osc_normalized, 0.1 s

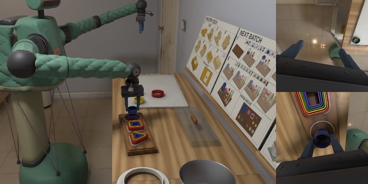R 719 -435 89, 0 0 -100, -95 -32 0, 47. L 629 607 316, 0 0 -100, 0 -100 0, 110. Base. Camera 928 -1705 704, -13 92 -38, 99 14 0

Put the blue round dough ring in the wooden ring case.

[0.002, 0.002, -0.001, 0.000, 0.000, 0.000, 0.31, 0.003, 0.002, -0.003, 0.000, 0.000, 0.000, -1.00, 0.000, 0.000, 0.000]
